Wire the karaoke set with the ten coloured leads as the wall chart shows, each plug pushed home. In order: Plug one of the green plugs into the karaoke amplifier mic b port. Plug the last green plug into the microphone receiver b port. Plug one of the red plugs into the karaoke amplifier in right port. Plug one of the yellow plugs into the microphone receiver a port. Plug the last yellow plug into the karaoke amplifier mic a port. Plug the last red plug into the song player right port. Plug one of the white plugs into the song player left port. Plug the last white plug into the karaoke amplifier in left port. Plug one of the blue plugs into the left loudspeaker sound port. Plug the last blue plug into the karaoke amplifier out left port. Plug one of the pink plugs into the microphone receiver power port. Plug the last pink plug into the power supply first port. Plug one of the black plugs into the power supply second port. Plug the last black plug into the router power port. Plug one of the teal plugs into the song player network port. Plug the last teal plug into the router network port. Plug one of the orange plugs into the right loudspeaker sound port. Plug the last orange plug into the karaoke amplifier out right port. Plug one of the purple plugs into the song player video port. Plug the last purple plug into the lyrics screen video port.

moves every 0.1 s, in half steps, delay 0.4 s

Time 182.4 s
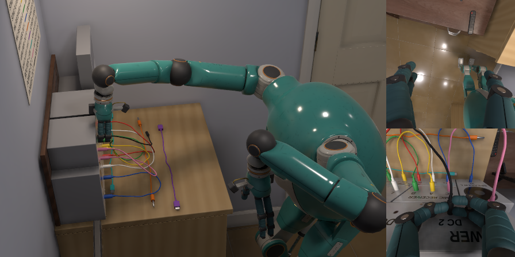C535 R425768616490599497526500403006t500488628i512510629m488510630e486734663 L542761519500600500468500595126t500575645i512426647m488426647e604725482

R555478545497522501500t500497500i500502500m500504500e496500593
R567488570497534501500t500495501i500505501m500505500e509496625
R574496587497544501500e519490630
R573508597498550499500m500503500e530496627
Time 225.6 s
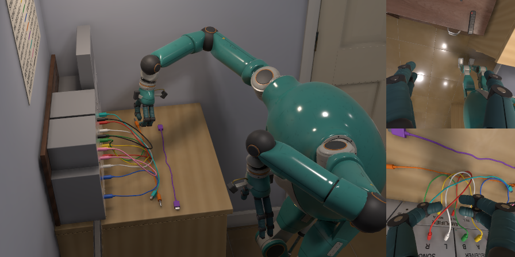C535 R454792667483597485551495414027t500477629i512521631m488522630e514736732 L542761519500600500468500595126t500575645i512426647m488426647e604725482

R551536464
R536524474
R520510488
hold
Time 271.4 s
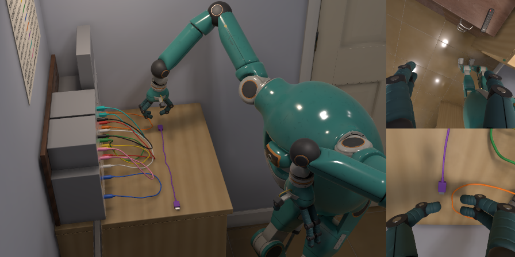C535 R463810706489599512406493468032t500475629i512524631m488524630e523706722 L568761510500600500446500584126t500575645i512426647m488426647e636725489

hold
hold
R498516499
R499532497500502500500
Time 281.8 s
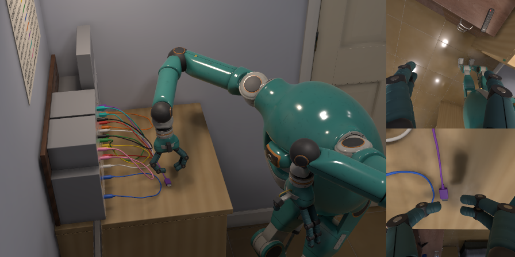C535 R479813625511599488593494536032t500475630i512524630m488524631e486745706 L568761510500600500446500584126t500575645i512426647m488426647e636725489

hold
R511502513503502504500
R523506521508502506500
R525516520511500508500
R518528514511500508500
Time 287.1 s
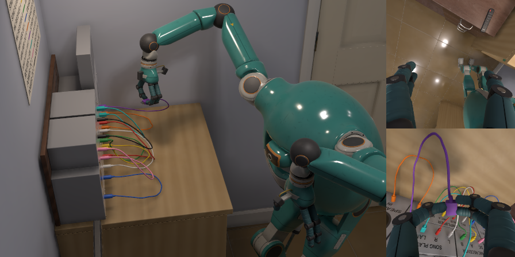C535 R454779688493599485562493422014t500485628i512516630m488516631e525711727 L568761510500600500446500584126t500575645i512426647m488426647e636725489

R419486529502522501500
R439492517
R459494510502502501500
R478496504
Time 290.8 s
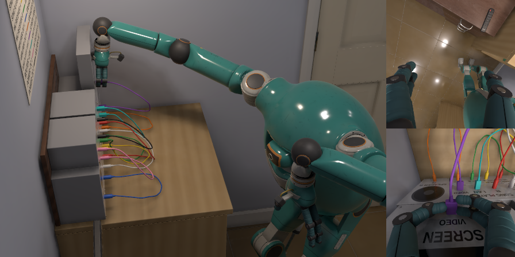C535 R410768703487599495520497402014t500485628i512517630m488516631e487736706 L568761510500600500446500584126t500575645i512426647m488426647e636725489

R540466494t500498500i500502500m500503500
R570472487499500502500t500488502i500511500m500511500
R593480482t500482505i500519508m500519507
R604484474500502500500t500482508m500516507e607418563
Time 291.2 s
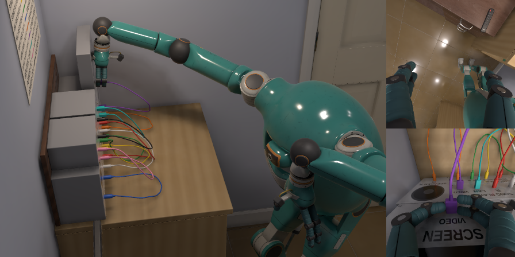C535 R410768703487599495520497402019t500483628i512519631m488518631e487736707 L568761510500600500446500584126t500575645i512426647m488426647e636725489

R613486467502502501500e612412545
R617490467t500495504e614422533
R618498470500502500500e608438523
R617504471
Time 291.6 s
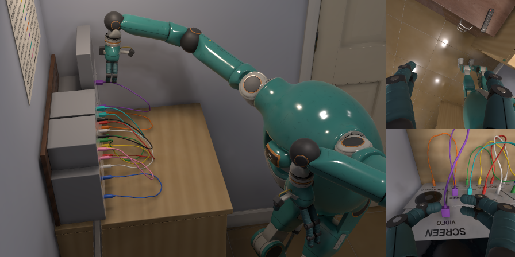C535 R423762701486599495520498402038t500473630i512528633m488528633e500728719 L568761510500600500446500584126t500575645i512426647m488426647e636725489

R606506475
R590504480e568496520
R568502486498500499500e546518524
R545502492e528522519
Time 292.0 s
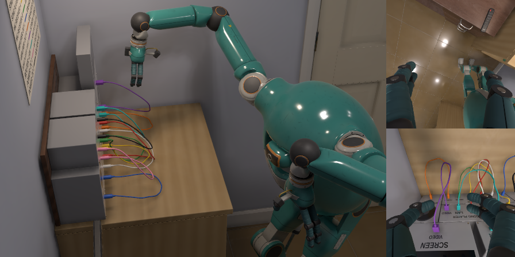C535 R448760695484599498518501402059t500462637i512537638m488537638e524711727 L568761510501600500446500584126t500575645i512426647m488426647e636725489

R525502495e512514511
hold
hold
hold
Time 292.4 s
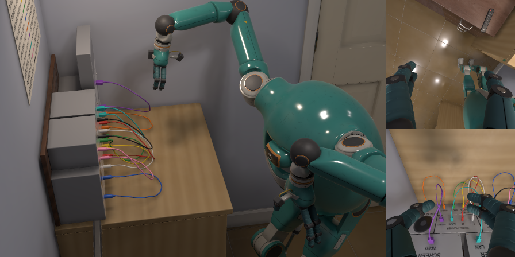C535 R467761690484599498518500402059t500462637i512537638m488537638e539709731 L568761510500600500446500584126t500575645i512426647m488426647e636725489

hold
hold
hold
hold
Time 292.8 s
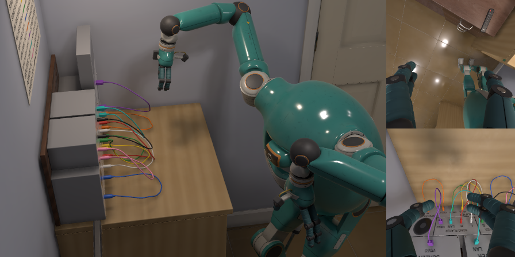C535 R470761690484599497517500402059t500462637i512537638m488537638e541711733 L568761510500600500446500584126t500575645i512426647m488426647e636725489

hold
hold
hold
hold
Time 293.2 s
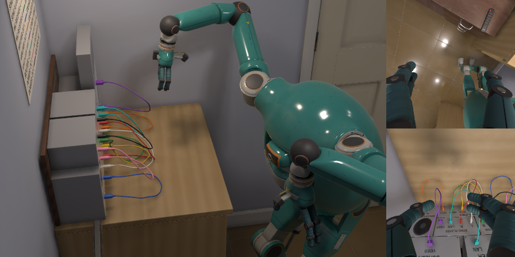C535 R470761690485599497518500402059t500462637i512537638m488537638e541711733 L568761510500600500446500584126t500575645i512426647m488426647e636725489

hold
hold
hold
hold
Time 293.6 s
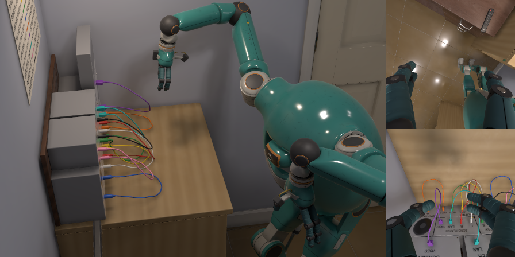C535 R470761690485599497518500402059t500462637i512537638m488537638e541711733 L568761510500600500446500584126t500575645i512426647m488426647e636725489

done
